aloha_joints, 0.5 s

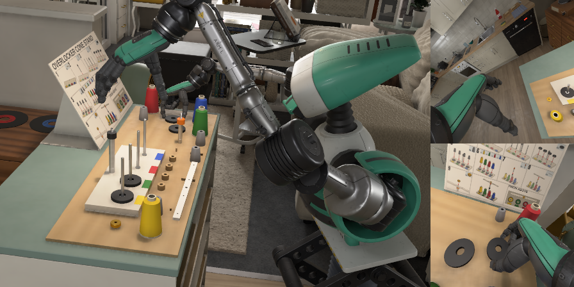R joints 98 106 -86 77 120 -54 -10, 435 -648 884, 15 35 -92, 93 -36 1, 39, tips 15 5 124, 15 73 126, 7 44 74, -10 40 66, -22 39 59. L joints 136 22 -67 62 75 -106 37, 584 121 1251, 0 0 -100, -100 0 0, 96, tips 15 12 123, 21 -106 124, 4 -106 125, -13 -107 122, -28 -104 102. Torso joints 152. Base. Camera 602 1126 1627, -17 -89 -43, -99 15 8
[2.372, 0.381, -1.163, 1.083, 1.310, -1.853, 0.649, 1.00, 0.015, 0.012, 0.123, 0.021, -0.106, 0.124, 0.004, -0.106, 0.125, -0.013, -0.107, 0.122, -0.028, -0.104, 0.102, 1.708, 1.845, -1.500, 1.347, 2.101, -0.944, -0.168, 0.40, 0.015, 0.005, 0.124, 0.015, 0.073, 0.126, 0.007, 0.044, 0.074, -0.010, 0.040, 0.066, -0.022, 0.039, 0.059, 0.152, 0.000, 0.000, 0.000]

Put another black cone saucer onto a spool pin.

[2.372, 0.382, -1.162, 1.085, 1.311, -1.853, 0.649, 1.00, 0.015, 0.012, 0.123, 0.021, -0.106, 0.124, 0.004, -0.106, 0.125, -0.013, -0.107, 0.122, -0.028, -0.104, 0.102, 1.708, 1.848, -1.448, 1.351, 2.071, -0.989, -0.135, 0.22, 0.015, 0.020, 0.124, 0.016, 0.061, 0.123, 0.007, 0.044, 0.069, -0.010, 0.041, 0.061, -0.021, 0.040, 0.055, 0.152, 0.000, 0.000, 0.000]
